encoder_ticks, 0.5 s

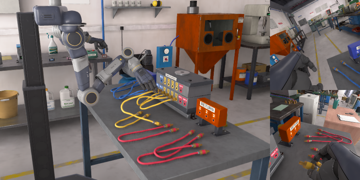R joints 4 14 -14 111 -39 -102 94, 474 -285 1014, 47 -1 -88, -2 -100 0, 4, tips 18 33 124, 19 59 126, 6 45 63, -10 42 57, -22 41 51. L joints 33 32 39 110 39 -111 -35, 395 452 1106, 37 -20 -91, -93 -17 -34, 19, tips 15 -23 124, 15 -71 125, 6 -43 74, -10 -40 66, -21 -39 60. Torso joints 679. Base. Camera -101 -1489 1445, 34 89 -31, 93 -36 0
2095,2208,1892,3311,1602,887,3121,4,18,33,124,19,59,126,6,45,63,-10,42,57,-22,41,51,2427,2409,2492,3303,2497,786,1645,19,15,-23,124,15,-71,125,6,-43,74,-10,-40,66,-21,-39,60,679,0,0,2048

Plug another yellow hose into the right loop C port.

1984,2392,1865,3092,1630,857,3214,0,20,56,115,20,36,116,6,44,63,-11,42,56,-22,42,50,2428,2409,2493,3304,2498,784,1645,19,15,-23,124,15,-72,125,6,-44,74,-10,-40,66,-21,-39,60,679,0,0,2048
